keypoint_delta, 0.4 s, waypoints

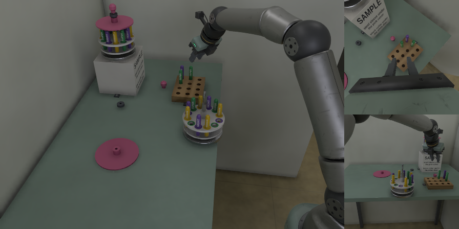R 83 567 1068, -32 85 42, 80 0 60, 28. Base. Camera 767, -1 62 78, 100 2 0

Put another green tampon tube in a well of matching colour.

R452551569501499502501499502 B500500500
